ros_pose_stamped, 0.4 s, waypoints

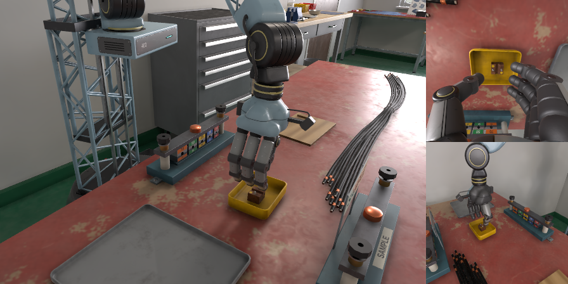R 710 -487 81, -1 -5 -100, -22 -97 5, 53, tips 0 -40 176, 30 36 178, 0 36 178, -30 36 178. Camera 812 -1107 477, -29 84 -47, 94 34 3
pose: {position: {x: 0.7104, y: -0.4865, z: 0.0812}, orientation: {x: 0.993, y: -0.111, z: -0.001, w: 0.027}}
gripper: {position: 0.0528}
thumb: {thumb_x: 0.0000, thumb_y: -0.0398, thumb_z: 0.1756}
index: {index_x: 0.0303, index_y: 0.0362, index_z: 0.1780}
middle: {middle_x: 0.0000, middle_y: 0.0362, middle_z: 0.1780}
ring: {ring_x: -0.0303, ring_y: 0.0358, ring_z: 0.1780}

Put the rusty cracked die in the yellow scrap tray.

pose: {position: {x: 0.6803, y: -0.4790, z: 0.1512}, orientation: {x: 0.994, y: -0.111, z: -0.002, w: 0.026}}
gripper: {position: 0.0697}
thumb: {thumb_x: 0.0000, thumb_y: -0.0478, thumb_z: 0.1756}
index: {index_x: 0.0303, index_y: 0.0452, index_z: 0.1780}
middle: {middle_x: 0.0000, middle_y: 0.0452, middle_z: 0.1780}
ring: {ring_x: -0.0303, ring_y: 0.0458, ring_z: 0.1780}
